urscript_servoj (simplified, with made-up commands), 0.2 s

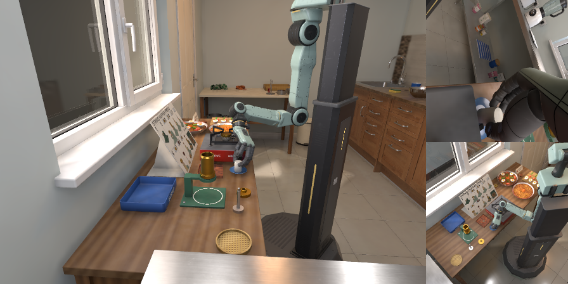R joints -59 -7 112 43 -94 -109, 143 384 51, 9 41 -91, -98 22 0, 27, tips 20 32 148, 31 78 150, 8 78 149, -13 49 74. Torso joints 710. Base. Camera -546 1249 561, 66 -66 -35, -71 -71 -1
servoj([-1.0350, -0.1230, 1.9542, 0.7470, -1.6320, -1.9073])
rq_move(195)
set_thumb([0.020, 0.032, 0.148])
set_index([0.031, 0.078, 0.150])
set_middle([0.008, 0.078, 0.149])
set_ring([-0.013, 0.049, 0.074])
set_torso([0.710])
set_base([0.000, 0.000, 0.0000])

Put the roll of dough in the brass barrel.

servoj([-1.0353, -0.1225, 1.9594, 0.7472, -1.6360, -1.9034])
rq_move(228)
set_thumb([0.020, 0.036, 0.148])
set_index([0.031, 0.075, 0.149])
set_middle([0.008, 0.076, 0.149])
set_ring([-0.013, 0.049, 0.073])
set_base([0.000, 0.000, -0.0001])
